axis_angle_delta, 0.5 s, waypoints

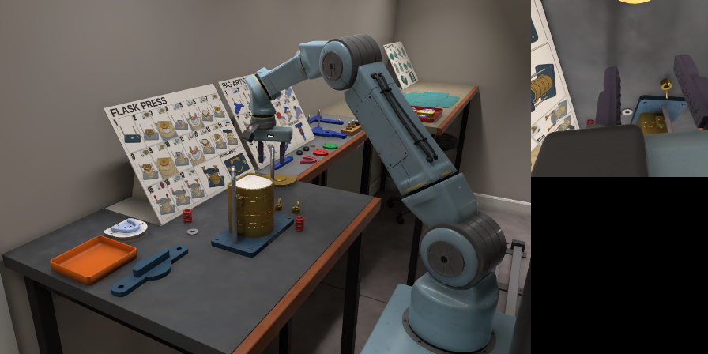R 605 -227 96, -1 0 -100, -95 -32 1, 46. Camera 4 786 483, 47 -81 -35, -86 -51 0

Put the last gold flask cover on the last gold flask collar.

position: 1.2 -7.7 -5.9; rotation: -0.01 -0.14 -0.99 3.4
